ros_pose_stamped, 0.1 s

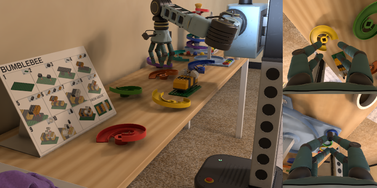R 231 -628 68, -14 33 -93, -93 -38 1, 9, tips 19 -12 131, 19 13 131, -19 5 130, -19 -5 130. L 307 389 191, -1 0 -100, 87 -50 0, 37, tips 18 27 131, 19 -27 131, -19 -26 131, -19 26 131. Base. Camera -233 1697 492, 41 -86 -30, -90 -43 0
right_pose: {position: {x: 0.2312, y: -0.6281, z: 0.0680}, orientation: {x: -0.816, y: 0.549, z: 0.152, w: 0.099}}
right_gripper: {position: 0.0086}
right_thumb: {thumb_x: 0.0190, thumb_y: -0.0116, thumb_z: 0.1305}
right_index: {index_x: 0.0186, index_y: 0.0133, index_z: 0.1311}
right_middle: {middle_x: -0.0186, middle_y: 0.0051, middle_z: 0.1299}
right_ring: {ring_x: -0.0186, ring_y: -0.0048, ring_z: 0.1299}
left_pose: {position: {x: 0.3068, y: 0.3887, z: 0.1908}, orientation: {x: 0.866, y: 0.501, z: -0.004, w: 0.000}}
left_gripper: {position: 0.0374}
left_thumb: {thumb_x: 0.0184, thumb_y: 0.0266, thumb_z: 0.1308}
left_index: {index_x: 0.0186, index_y: -0.0270, index_z: 0.1311}
left_middle: {middle_x: -0.0186, middle_y: -0.0263, middle_z: 0.1313}
left_ring: {ring_x: -0.0186, ring_y: 0.0262, ring_z: 0.1314}
base: {forward: 0.0000, left: 0.0000, turn_left: 0.000}

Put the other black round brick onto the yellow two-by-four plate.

right_pose: {position: {x: 0.2154, y: -0.5620, z: 0.0805}, orientation: {x: -0.815, y: 0.548, z: 0.155, w: 0.106}}
right_gripper: {position: 0.0000}
right_thumb: {thumb_x: 0.0180, thumb_y: 0.0154, thumb_z: 0.1155}
right_index: {index_x: 0.0186, index_y: -0.0278, index_z: 0.1022}
right_middle: {middle_x: -0.0186, middle_y: -0.0289, middle_z: 0.1029}
right_ring: {ring_x: -0.0186, ring_y: 0.0292, ring_z: 0.1029}
left_pose: {position: {x: 0.3068, y: 0.3887, z: 0.1910}, orientation: {x: 0.866, y: 0.501, z: -0.003, w: 0.001}}
left_gripper: {position: 0.0368}
left_thumb: {thumb_x: 0.0184, thumb_y: 0.0264, thumb_z: 0.1308}
left_index: {index_x: 0.0186, index_y: -0.0262, index_z: 0.1310}
left_middle: {middle_x: -0.0186, middle_y: -0.0263, middle_z: 0.1312}
left_ring: {ring_x: -0.0186, ring_y: 0.0258, ring_z: 0.1313}
base: {forward: -0.0001, left: 0.0001, turn_left: 0.000}
